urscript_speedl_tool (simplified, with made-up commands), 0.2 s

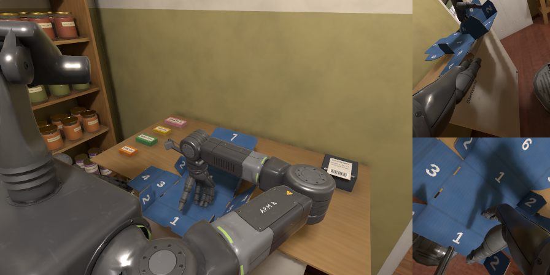R -46 559 555, -28 85 -46, 44 53 72, 96, tips 15 -12 123, 21 102 125, 4 104 125, -12 107 122, -28 103 103. L -376 669 670, 26 97 -1, -97 26 2, 28, tips 55 -104 74, 27 -143 97, 4 -151 105, -18 -142 101, -40 -123 85. Base. Camera 1469, 0 49 87, 100 -1 0

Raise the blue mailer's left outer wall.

right: speedl(in_tool([0.000, 0.000, 0.000, 0.00, 0.00, 0.00]), a=5)
right: rq_move(0)
right: set_thumb([0.000, 0.000, 0.000])
right: set_index([0.000, 0.000, 0.000])
right: set_middle([0.000, 0.000, 0.000])
right: set_ring([0.000, 0.000, 0.000])
right: set_little([0.000, 0.000, 0.000])
left: speedl(in_tool([0.033, -0.091, -0.039, 0.00, 0.00, 0.00]), a=5)
left: rq_move(180)
left: set_thumb([0.000, 0.000, 0.000])
left: set_index([0.000, 0.000, 0.000])
left: set_middle([0.000, 0.000, 0.000])
left: set_ring([0.000, 0.000, 0.000])
left: set_little([0.000, 0.000, 0.000])
set_base([0.000, 0.000, 0.00])
